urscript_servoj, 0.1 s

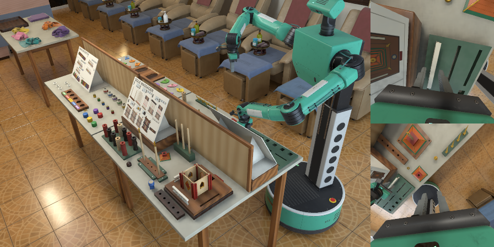R joints 123 72 -123 124 -82 84 -114, 457 -365 1199, 0 0 -100, -30 -95 0, 26. L joints 69 9 -105 81 71 -70 5, 532 -40 883, 0 1 -100, -95 -30 0, 32. Torso joints 819. Base. Camera 1369 1436 2166, -24 -79 -57, -94 34 -7
servoj([2.1518, 1.2563, -2.1447, 2.1591, -1.4376, 1.4607, -1.9915]) # right
rq_move(194) # right
servoj([1.2009, 0.1546, -1.8361, 1.4061, 1.2394, -1.2166, 0.0943]) # left
rq_move(180) # left
set_torso([0.819])
set_base([0.000, 0.000, 0.0000])

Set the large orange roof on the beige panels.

servoj([1.1915, 0.1518, -1.8388, 1.3962, 1.2318, -1.2092, 0.0922]) # left
set_base([0.000, 0.000, 0.0003])
